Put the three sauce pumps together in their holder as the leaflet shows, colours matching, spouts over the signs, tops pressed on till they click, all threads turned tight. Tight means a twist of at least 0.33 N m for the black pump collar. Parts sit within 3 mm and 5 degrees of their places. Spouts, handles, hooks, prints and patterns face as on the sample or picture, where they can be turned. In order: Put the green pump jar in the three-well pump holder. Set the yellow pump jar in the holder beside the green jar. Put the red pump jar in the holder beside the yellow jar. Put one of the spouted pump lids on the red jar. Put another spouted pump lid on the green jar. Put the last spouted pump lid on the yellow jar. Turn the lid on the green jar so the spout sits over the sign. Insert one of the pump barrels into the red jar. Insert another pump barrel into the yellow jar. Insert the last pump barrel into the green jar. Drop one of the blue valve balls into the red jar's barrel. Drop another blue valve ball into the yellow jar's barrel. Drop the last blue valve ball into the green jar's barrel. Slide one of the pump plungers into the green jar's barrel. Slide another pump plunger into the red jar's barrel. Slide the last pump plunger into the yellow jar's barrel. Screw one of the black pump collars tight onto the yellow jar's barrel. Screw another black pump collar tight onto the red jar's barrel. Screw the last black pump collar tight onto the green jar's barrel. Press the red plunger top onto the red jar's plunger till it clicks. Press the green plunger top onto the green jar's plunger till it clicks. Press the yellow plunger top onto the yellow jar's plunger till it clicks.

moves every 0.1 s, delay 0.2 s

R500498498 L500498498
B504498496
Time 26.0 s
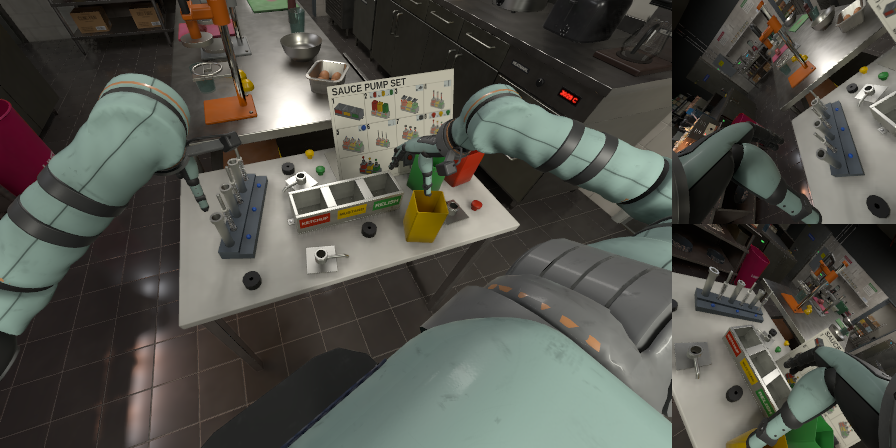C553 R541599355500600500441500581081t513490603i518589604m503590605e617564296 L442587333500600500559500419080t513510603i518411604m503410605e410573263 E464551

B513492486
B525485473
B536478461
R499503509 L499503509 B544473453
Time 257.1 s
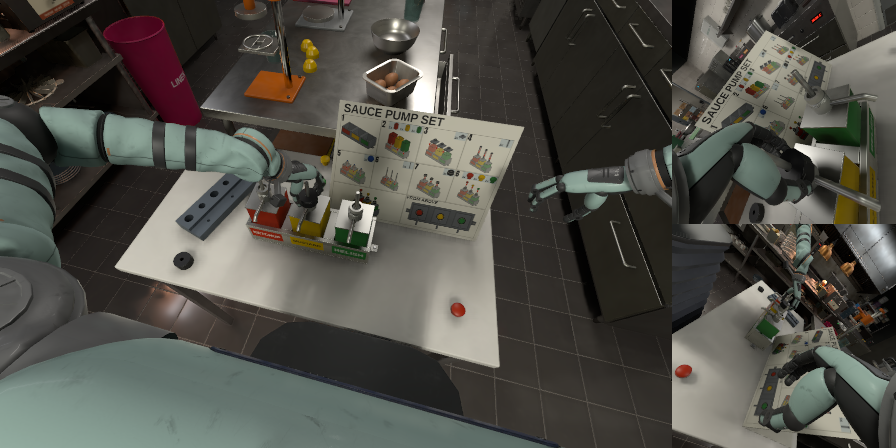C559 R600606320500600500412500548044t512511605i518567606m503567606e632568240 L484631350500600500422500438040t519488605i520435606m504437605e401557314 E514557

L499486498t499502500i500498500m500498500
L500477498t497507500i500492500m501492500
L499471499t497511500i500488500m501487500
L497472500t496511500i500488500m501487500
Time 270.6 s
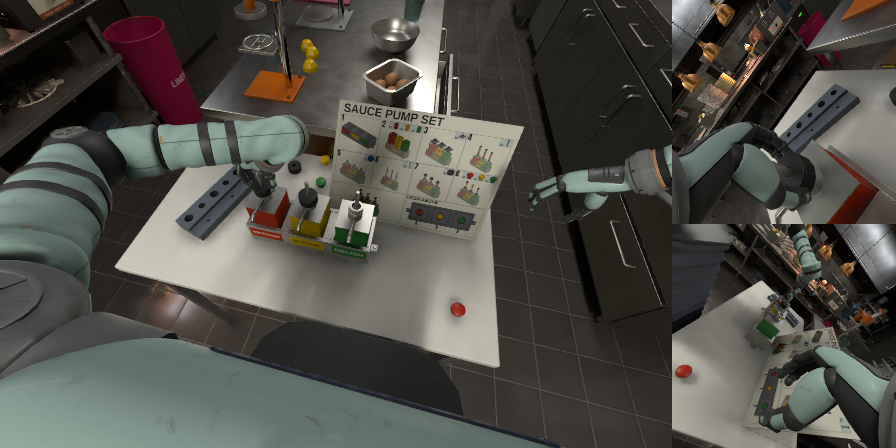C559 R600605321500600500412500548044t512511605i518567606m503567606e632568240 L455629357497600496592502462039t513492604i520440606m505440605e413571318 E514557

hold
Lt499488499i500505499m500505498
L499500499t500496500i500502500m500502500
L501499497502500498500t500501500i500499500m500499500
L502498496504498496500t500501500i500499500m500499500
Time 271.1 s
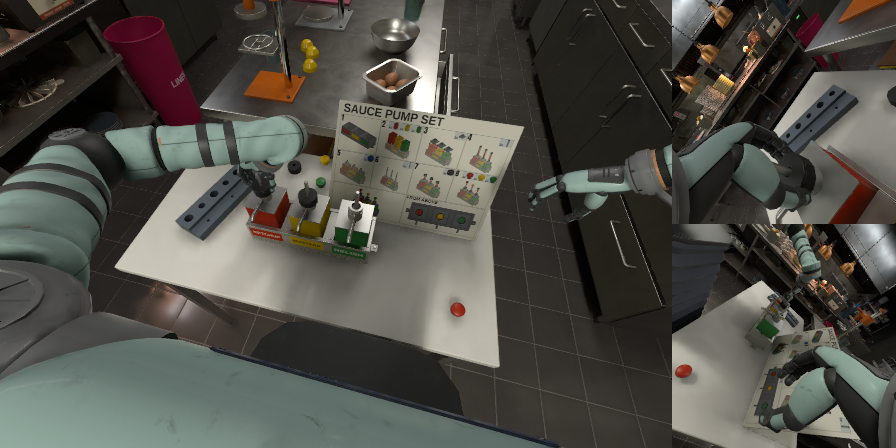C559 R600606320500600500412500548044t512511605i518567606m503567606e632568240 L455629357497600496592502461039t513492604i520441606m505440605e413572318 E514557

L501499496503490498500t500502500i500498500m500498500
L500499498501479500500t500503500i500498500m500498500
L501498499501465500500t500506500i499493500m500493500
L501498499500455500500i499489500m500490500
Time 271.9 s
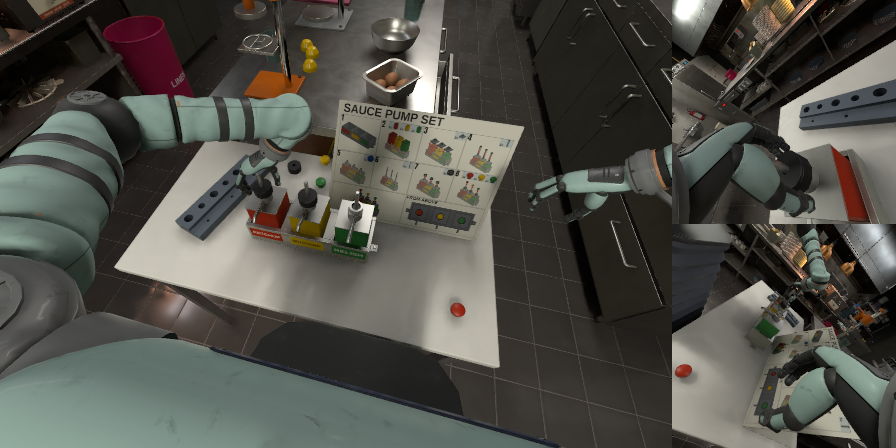C559 R600606320500600500412500548044t512511605i518567606m503567606e632568240 L456629356500600500592500539058t513499604i519428606m505428605e422562324 E514557

L499498498500451499500
L499498499500451500500
L499498499500451500500
L500499499500451499500
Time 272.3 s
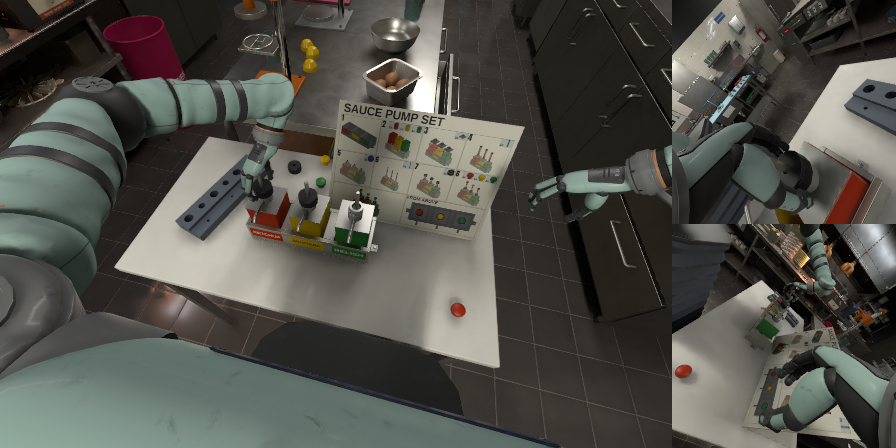C559 R600606320500600500412500548044t512511605i518567606m503567606e632568240 L456629356500600500540500592055t513495604i519427606m505427605e425559325 E514557

L500499499500451499500
L499499499500451500500
L499499498500451500500e466505482
L499499498501451499500
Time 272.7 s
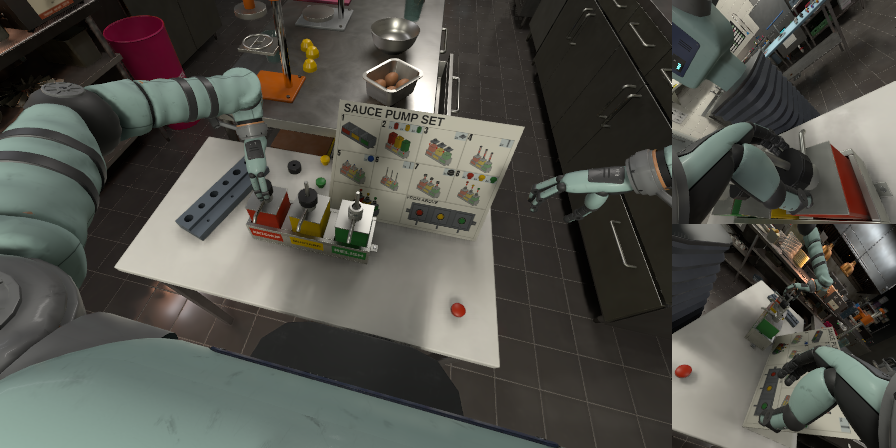C559 R600606320500600500412500548044t512511605i518567606m503567606e632568240 L457629356500600500465500594055t513495604i519427606m505427605e417559323 E514557

L499498499501451499500
L499498499501452499500
L499499499501451500500e471487479
L500499499500453500500
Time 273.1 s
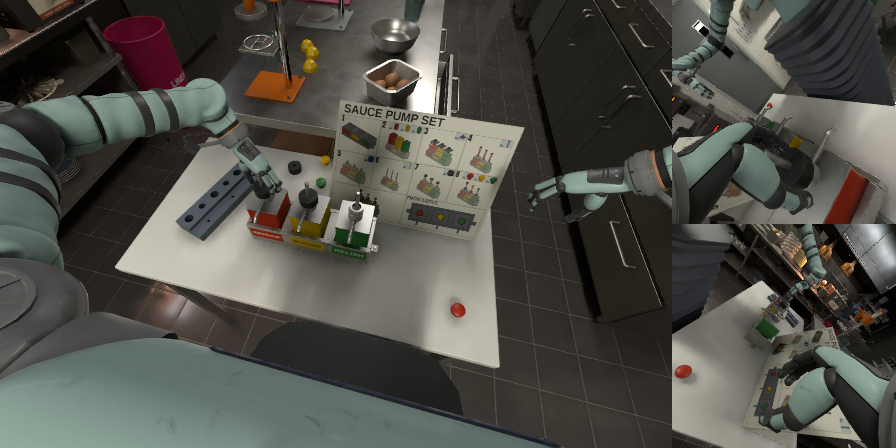C559 R600606320500600500412500548044t512511605i518567606m503567606e632569240 L457629356499600500410500543055t513495604i519427606m505427605e402559314 E514557

L500498498501462499500
L500498498501473499500
L500499498500486499500
hold
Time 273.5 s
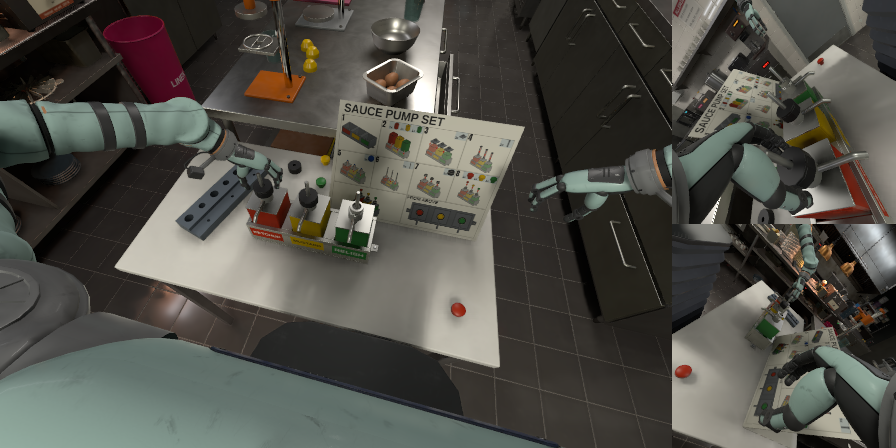C559 R600605320500600500412500548044t512511605i518567606m503567606e632568240 L456629357499600500402499480055t513495604i519427606m505427605e391553306 E514557

L500499499501500500500
hold
L500498498500500500500
hold
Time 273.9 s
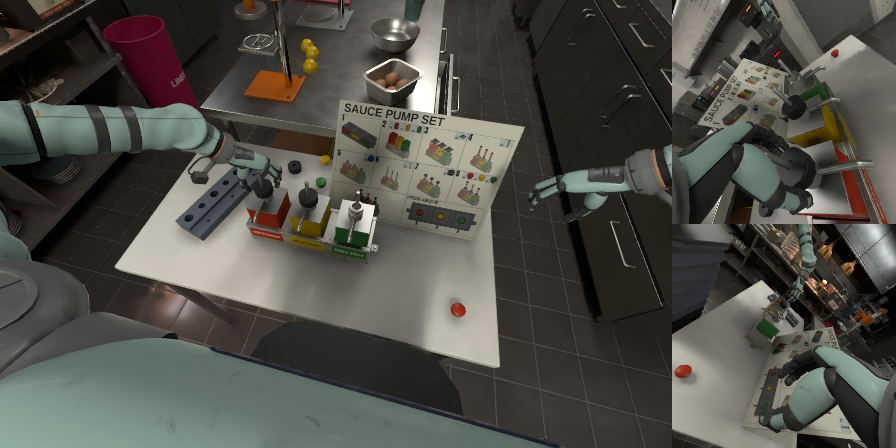C559 R600606320500600500412500548044t512511605i518567606m503567606e632568240 L457629356500600500404500472055t513495604i519427606m505427605e390551305 E514557

hold
L500499499t500497500i501501500m500503500
L500500499t500495500i501503500m500505500
Lt500495500m500505500
Lt500495500i500503500m500505500
Lt500496500i500503500
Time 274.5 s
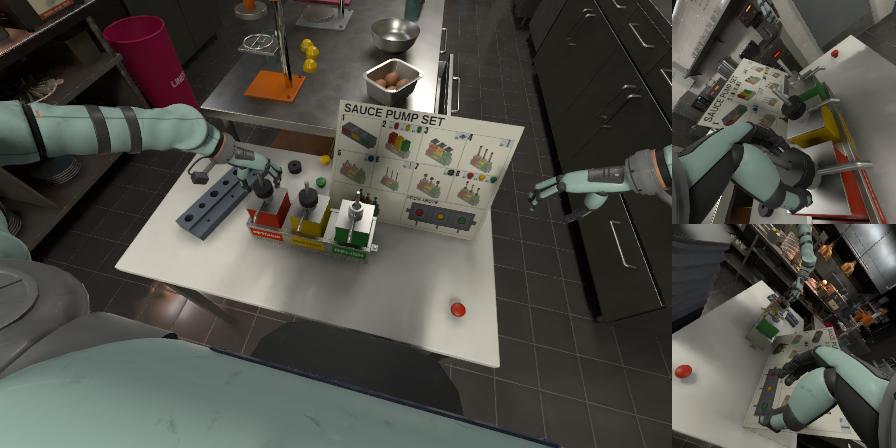C559 R600606320500600500412500548044t512511605i518567606m503567606e632568240 L457629356500600500404500472052t513493604i520428606m505429605e390551305 E514557

L500498499500502500500i500504500
L500499499500511500500t499500500i500499500
L500499499500522500500t500495499i499501499m500503499
L500500499500534500500t500489499i499504500m500506499e514514512
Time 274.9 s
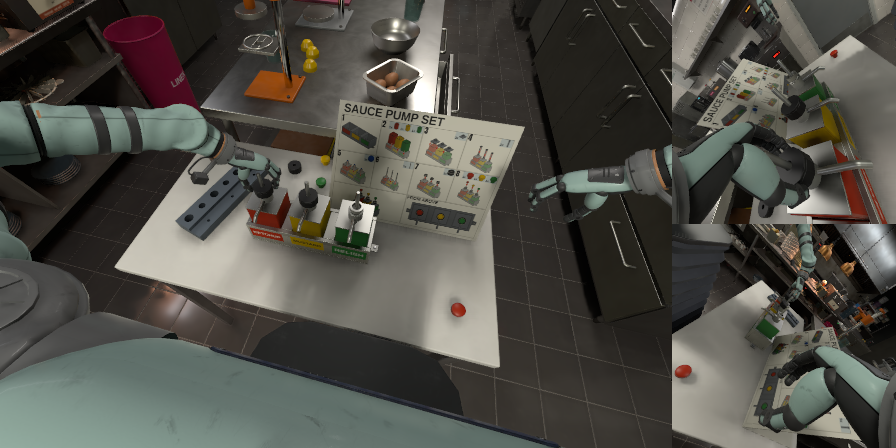C559 R600606320500600500412500548044t512511605i518567606m503567606e632568240 L457629356500600500404500474043t513488605i520432606m505434605e390551305 E514557

L499500499500544500500t501486498i499506499m500508498
L500499498500549500500t500488498
L500499498500550500500i500507499m500509498
L499499498500550501500t500490499i500505500m500507499e537506523
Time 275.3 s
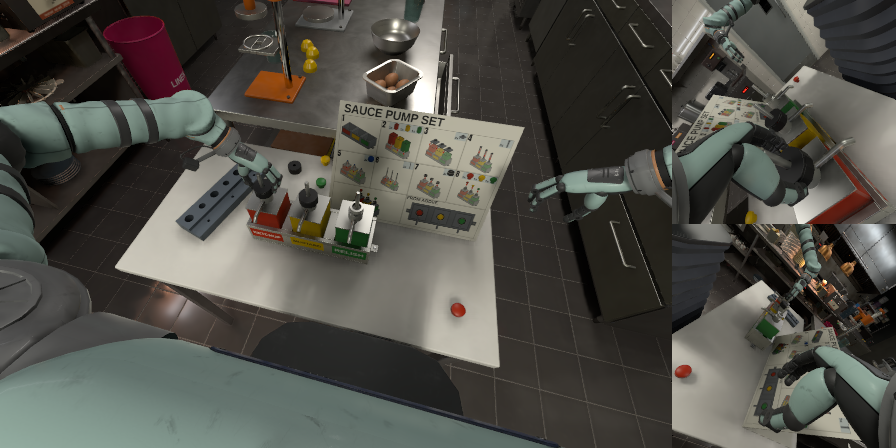C559 R600606320500600500412500548044t512511605i518567606m503567606e632569240 L457630356500600500403500522040t513486604i520432606m505434605e396558310 E514557

L499499497501550501500t500491499i500504500m500506499
L499499498501550501500t500492499i500503500
L498499498500550501500t500494499i500502499m501504499
L498499498500550501500t500495500i500501500m501503500
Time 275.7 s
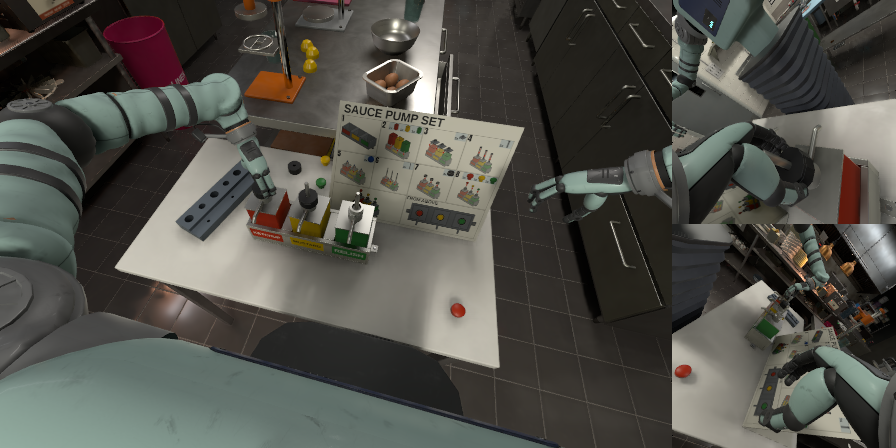C559 R600606320500600500412500548044t512511605i518567606m503567606e632569240 L457630356501600500446500584040t513487604i520433605m505435605e411562319 E514557

L498499499501550501500t500496500e523498509
L498499499501550501500i499500500m500502500
L498499499501549501500t499496500i500501500m500503499
L499500500501549501500
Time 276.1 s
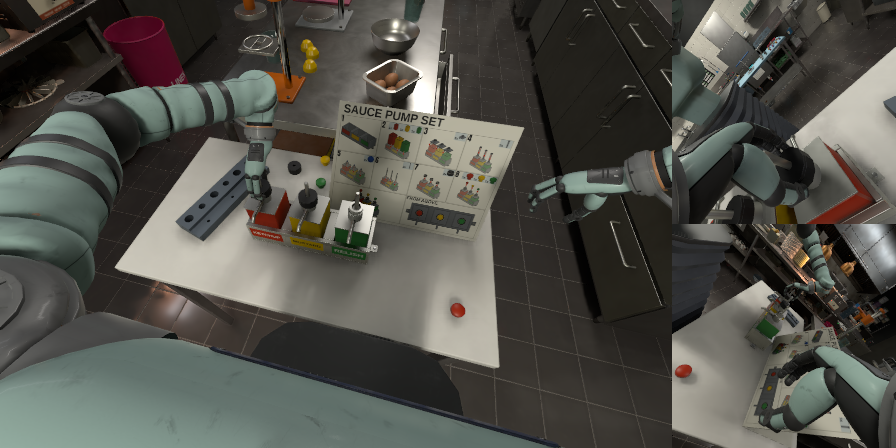C559 R600606320500600500412500548044t512511605i518567606m503567606e632569240 L456630356501600500519500598041t513487605i520432605m505435606e422562324 E514557

L498500500500549501500t499495499i500502500m500504499
L498499500500549500500t499493499i500503500m500505499e493502497
L499499500500549500500t500492499
L499500499500549500500
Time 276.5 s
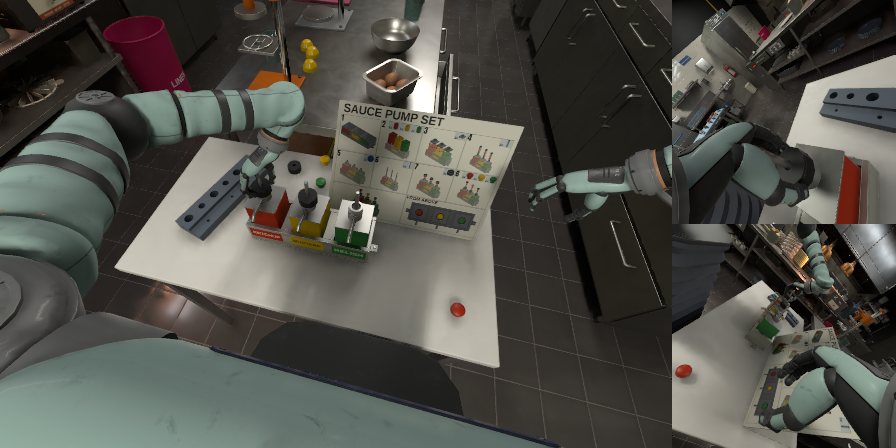C559 R600606320500600500412500548044t512511605i518567606m503567606e632568240 L456630356500600500582500557041t513488605i520432605m505435605e424563324 E514557

L499499499500547500500t500493499
L499499499501539500500t500494499m501504499
L499499499501527500500t499495500i499502500
L499499500500514500500t499496500i499501500m501503500
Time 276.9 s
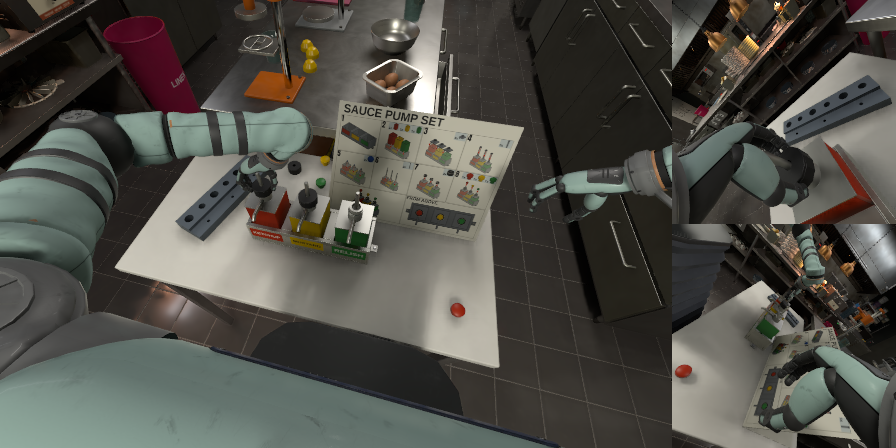C559 R600606320500600500412500548044t512511605i518567606m503567606e632569240 L456630356500600499599500486040t513487604i520433605m505435605e416568320 E514557

L499499500500505500500
hold
Lt500494499i500501500m500503499
Lt500496500m500502499
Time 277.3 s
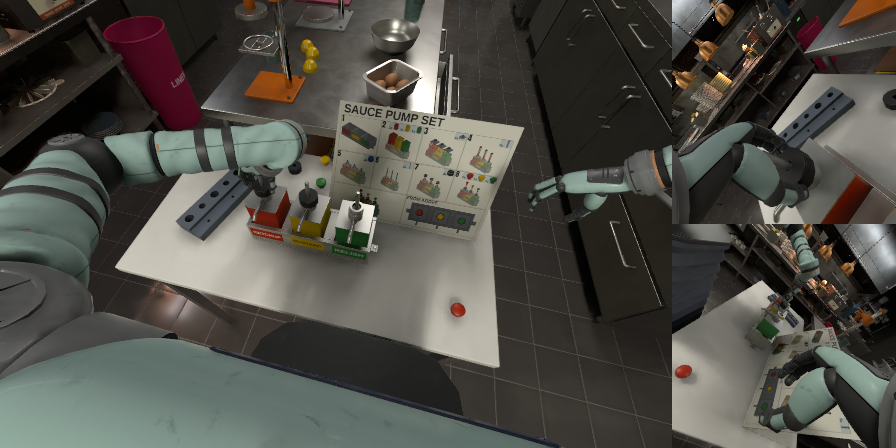C559 R600606321500600500412500548044t512511605i518567606m503567606e632569240 L456630357500600500592500460041t513488605i520433605m506435606e412573317 E514557

Lt500499500i500501500m500501500
L500498499t500501500i500499500m500499500
Lt500501500i500498500
L500498499500498500500t500502500i500498500m500498500
L499497499500489500500t500503500i500497500m500497500
L499498499500478500500t500506500i500495500m500492500
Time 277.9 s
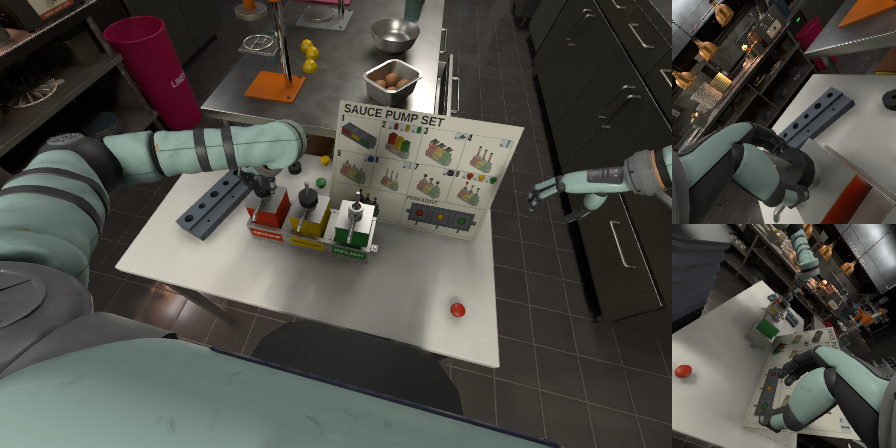C559 R600606320500600500412500548044t512511605i518567606m503567606e632569240 L456630356500600500592500461043t512489605i520432606m505434606e412573317 E514557

L500499499500464499500t500505500i500496500m500494500
L500499499500453499500i500498500
L499498499500450500500
L500498499500449500500
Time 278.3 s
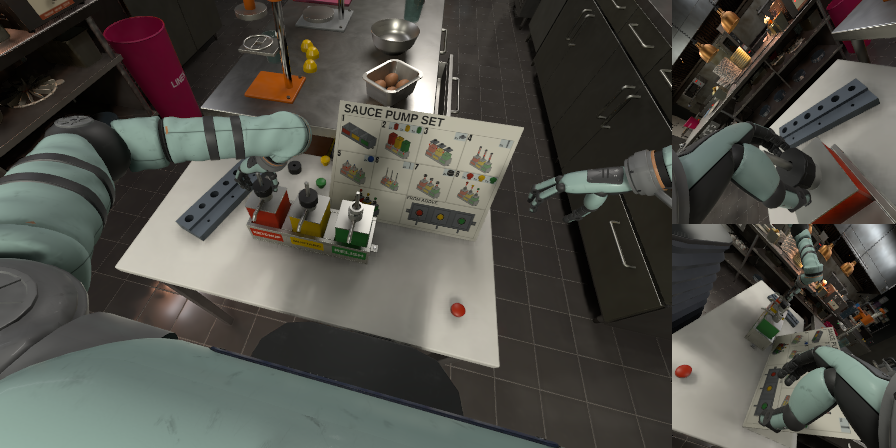C559 R600606320500600500412500548044t512511605i518567606m503567606e632569240 L456630356500600500600500493053t512493605i520427606m505428606e417567321 E514557

L499498499500449500500
L499498498500449500500
L499498498500450500500
L499498499500450499500
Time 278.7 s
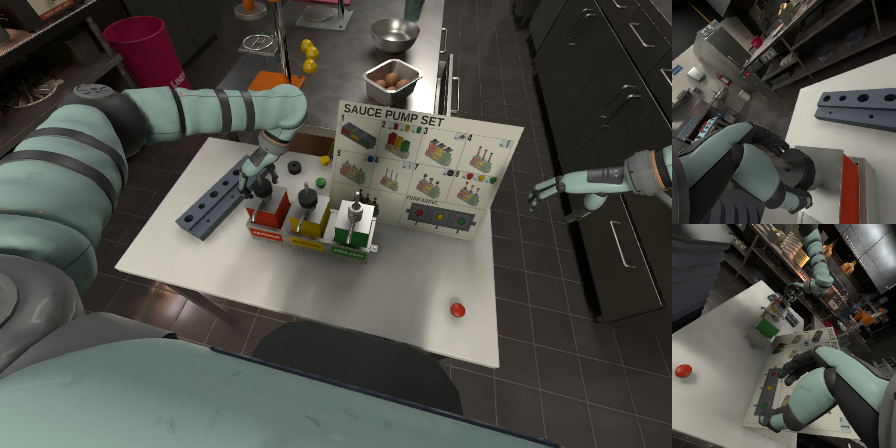C559 R600606320500600500412500548044t512511605i518567606m503567606e632569240 L456630356500600500575500566055t512495605i520427606m505427606e425560325 E514557

L499498499500449499500
L499499499500449499500
L499500498500450499500
L499499498500450499500e468506486
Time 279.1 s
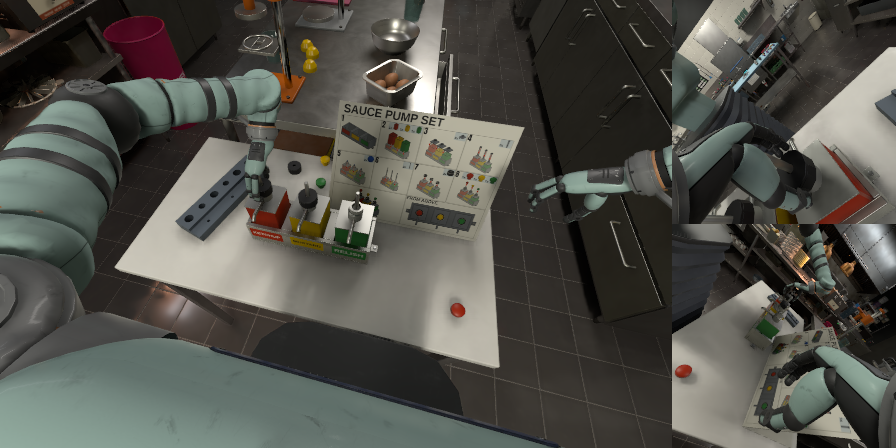C559 R600606320500600500412500548044t512511605i518567606m503567606e632569240 L456629356500600500506500600055t512495605i520427606m505427606e422559324 E514557

L499499499500450500500
L499499499500449500500
L499498498501449499500
L499498498501450499500
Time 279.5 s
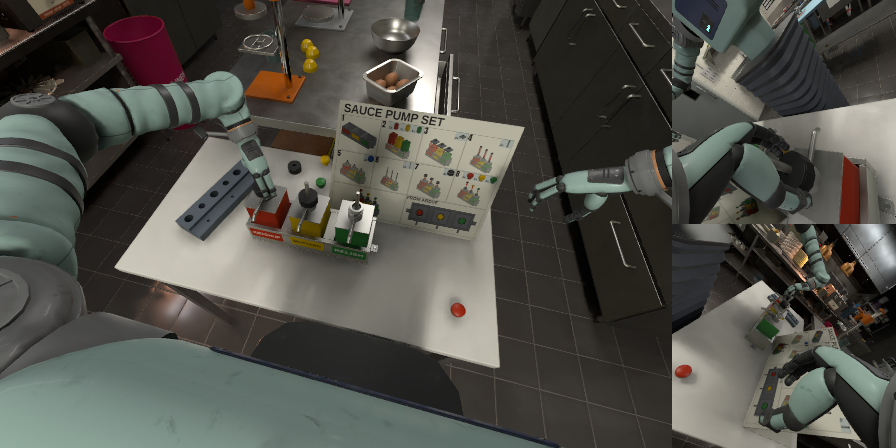C559 R600606320500600500412500548044t512511605i518567606m503567606e632568240 L457630356499600500434500575055t512495605i520427606m505427606e408560318 E514557

L500499499501450499500
L500499499501451500500e478480481
L500499498501458500500
L500499498501465499500
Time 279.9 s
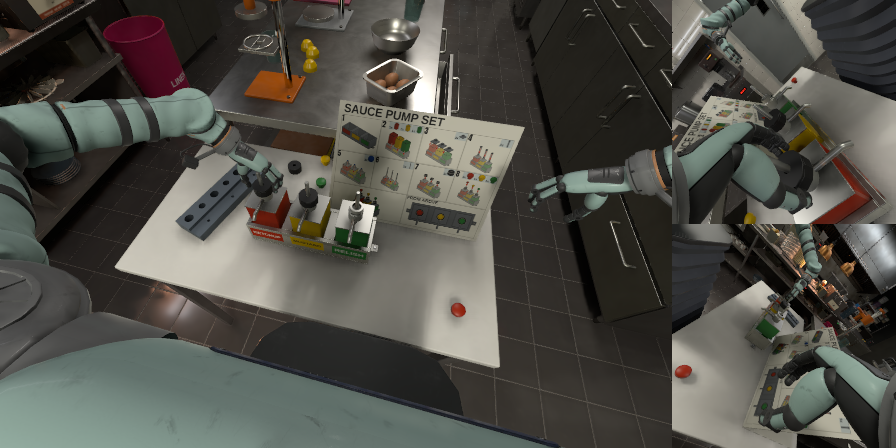C559 R600606320500600500412500548044t512511605i518567606m503567606e632568240 L457629357499600499400499505055t512495605i520427606m505427606e394556308 E514557

L500499498501469499500
L501498498500471500500
L502498497499472500500e495507494
L501498498500471499500
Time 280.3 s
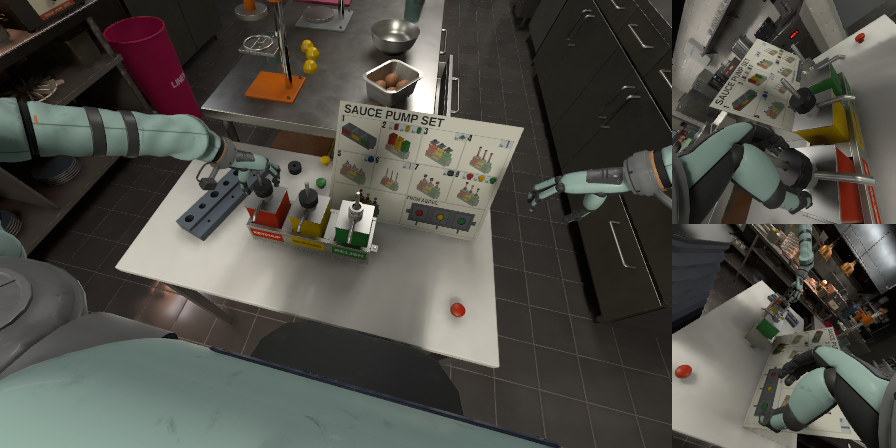C559 R600606321500600500412500548044t512511605i518567606m503567606e632569240 L456630357499600500414499450055t512495605i520427606m505427606e390547305 E514557

L498499500501468500500e493526491
L499498500501460500500
L499498500501452500500
L500498501501449500500
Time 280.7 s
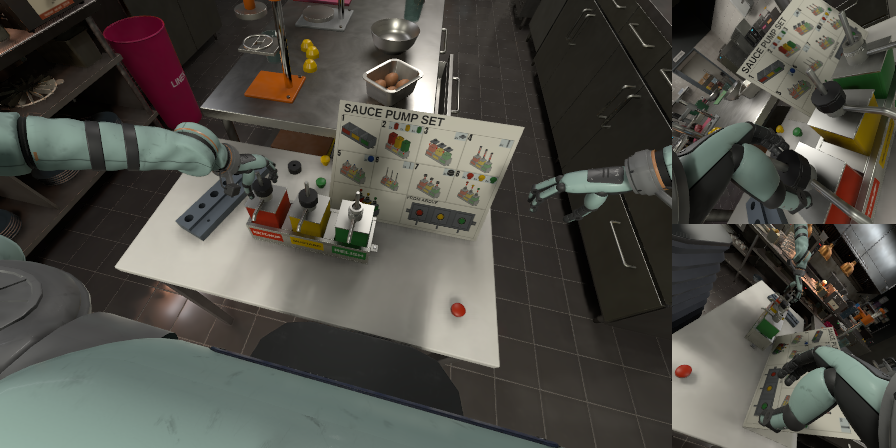C559 R600606320500600500412500548044t512511605i518567606m503567606e632568240 L457630356499600499444499417055t512495605i520427606m505427606e387552302 E514557

L500499500501448500500
L500499499500448501500e529520523
L500499499500451501500
L500499499500461501500
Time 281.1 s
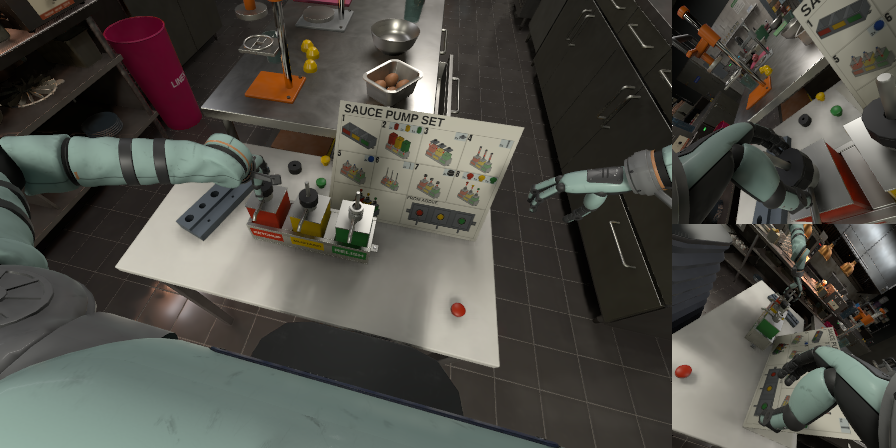C559 R600606321500600500412500548044t512511605i518567606m503567606e632569240 L456630357501600500516500401055t512495605i520427606m505427606e393563306 E514557

L500498498500472501500
L499499498500486501500
hold
hold
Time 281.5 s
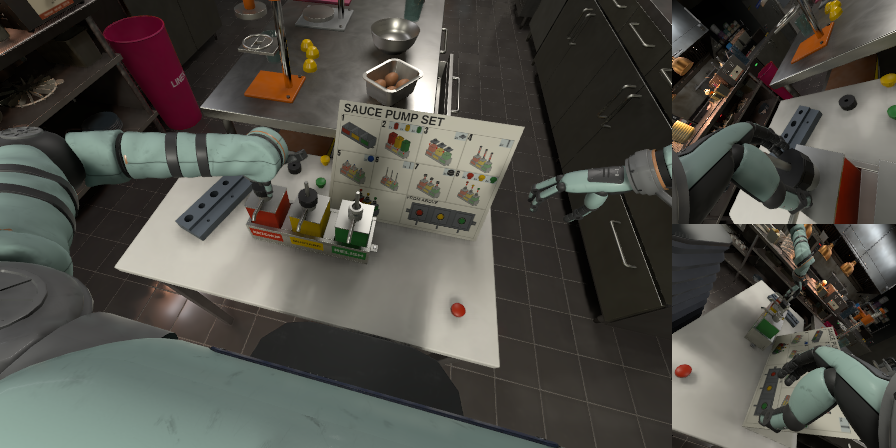C559 R600606320500600500412500548044t512511605i518567606m503567606e632568240 L456629356501600500569500428055t512495605i520427606m505427606e404568314 E514557

hold
hold
hold
L499499499500499500500
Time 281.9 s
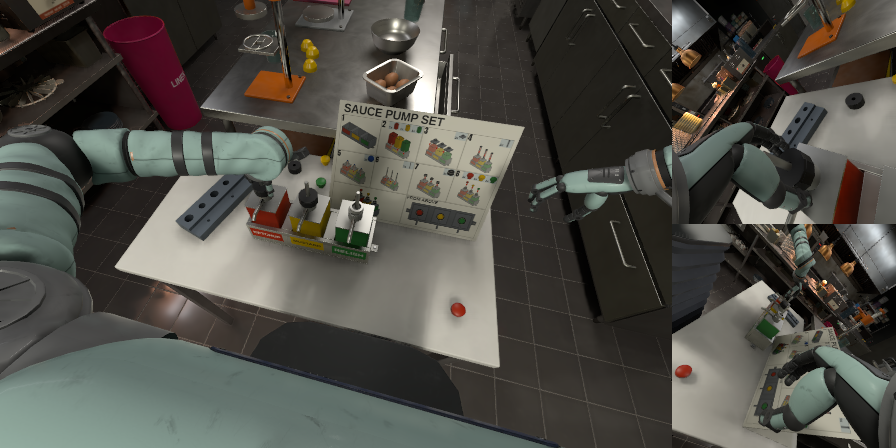C559 R600606320500600500412500548044t512511605i518567606m503567606e632568240 L456629357500600500571500430055t512495605i520427606m505427606e405568314 E514557

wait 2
Lt500497500i500502500m500504500
L500500499t500496500i500504500m500505500
Lm500505500
Lt500496500i500504500m500505500
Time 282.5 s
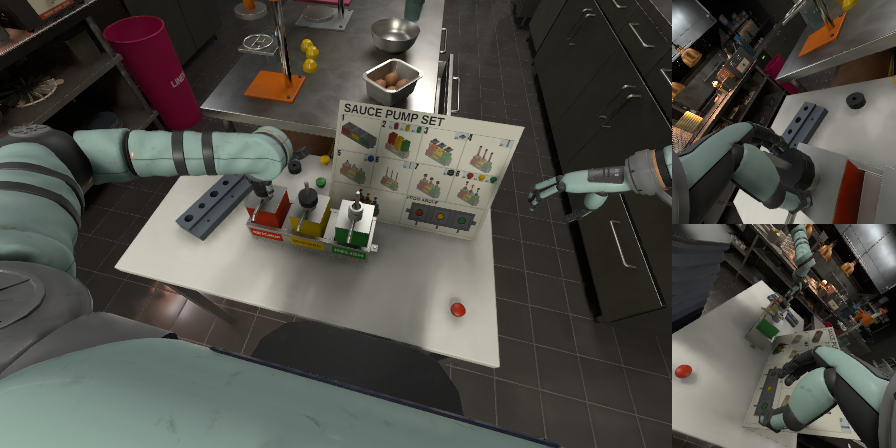C559 R600606320500600500412500548044t512511605i518567606m503567606e632568240 L456630357500600500572500431054t512494605i520427606m505427606e405568314 E514557

L499499499t500496500i500504500
L499499499500502500500t500496500
L499499499500511500500m500503499
L499499499500522500500t501493499i500503499m500505498
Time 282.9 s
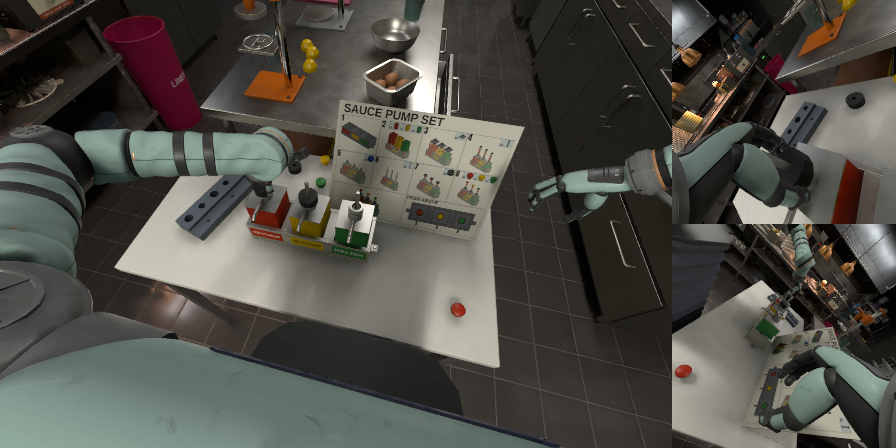C559 R600606320500600500412500548044t512511605i518567606m503567606e632568240 L456630357500600500572500431044t512490605i520432606m505433606e405568314 E514557

L500499499500536500500t501488498i500506499m500507498
L500499499500547499500t500488498e472486480
L499499499500551499500t500488498i500507499m500507499
L500499499500552500500t500491499i499505500m500506500
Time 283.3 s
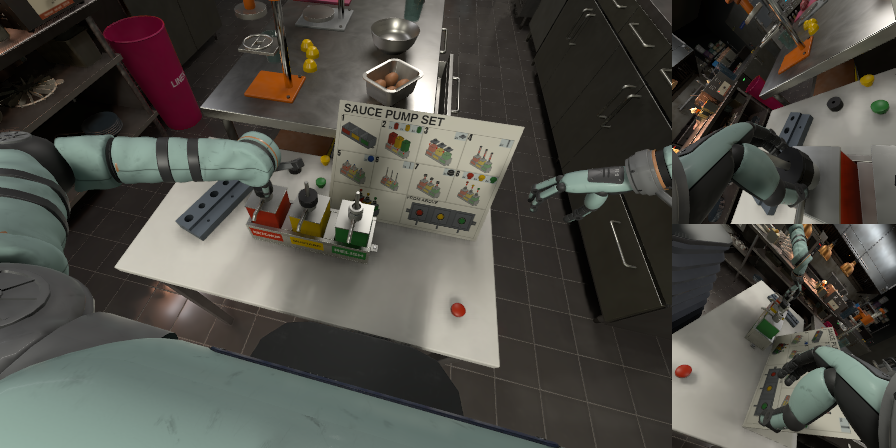C559 R600606320500600500412500548044t512511605i518567606m503567606e632568240 L456630357500600500545500411040t513487604i520434605m505436605e399567310 E514557

L500499499500552500500t499494500i499504500m500504500
L500499498499550499500t499495500i500503500m500503500
L500499498499543499500t499496500e498474501
L500500499500535499500t499497500i500502500m500502500
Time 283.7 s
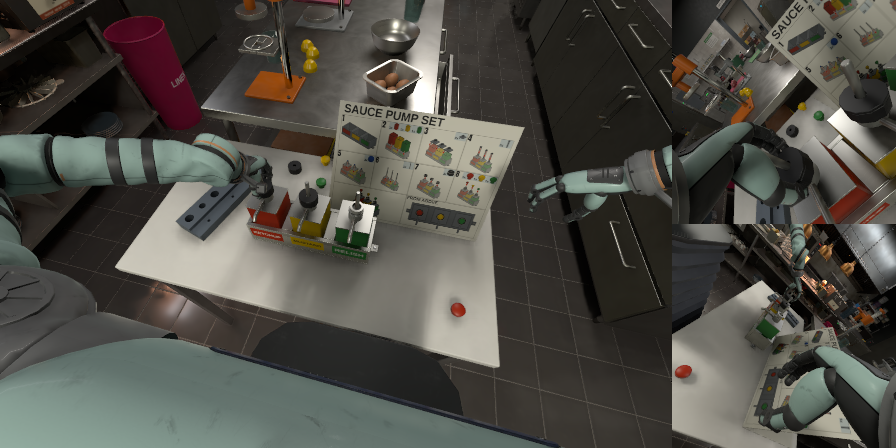C559 R600606321500600500412500548044t512511605i518567606m503567606e632569240 L457631357499600500469499405040t513487604i520434605m505436605e388558302 E514557

L499499499500531499500t500498500
L499499500500531500500t500498500i500501500m501501500e505496506
L499499500500532500500t500499500
L499499499500534500500e503522502
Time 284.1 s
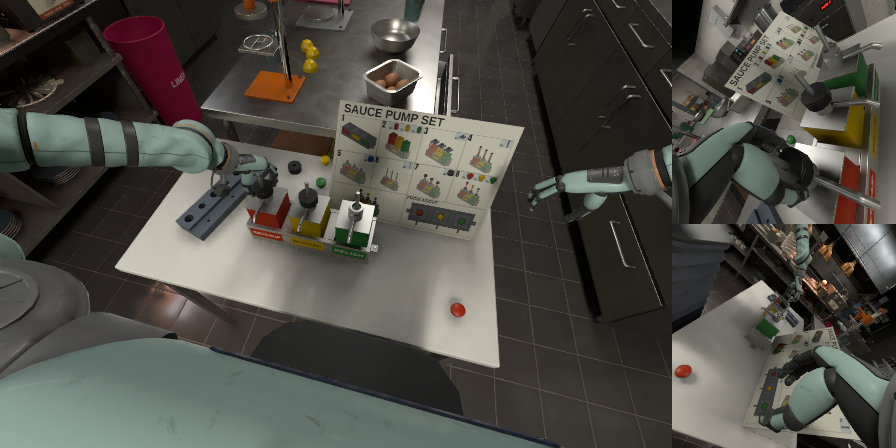C559 R600606321500600500412500548044t512511605i518567606m503567606e632569240 L456631356500600500422500438041t512488605i520434605m505435606e389549303 E514557

L500499498500539500500
L500499498500546499500t499497500
L500499498500550499500t499496499i500503500m500503499
L500499498500552500500t499495499
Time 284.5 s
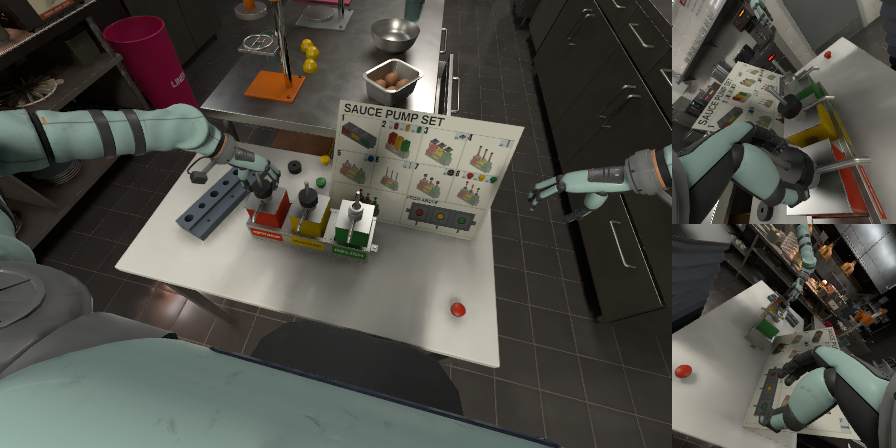C559 R600606320500600500412500548044t512511605i518567606m503567606e632568240 L456630357499600500401499486041t513489605i520434605m506435606e391556305 E514557

L500499498500552501500e537508527
L500498498500551501500t500497500
L499498498500551501500i499501500m500502500
L499499498501552501500t500498500m500501500
